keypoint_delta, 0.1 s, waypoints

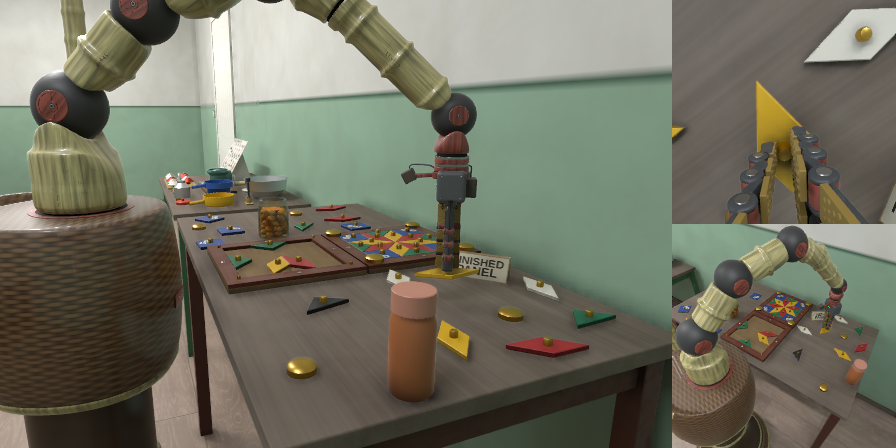R 219 287 903, 1 100 -1, 20 0 98, 12. Base. Camera 371, 0 23 97, 100 0 0

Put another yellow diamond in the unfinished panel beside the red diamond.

R460485533501501513496500490 B500500500
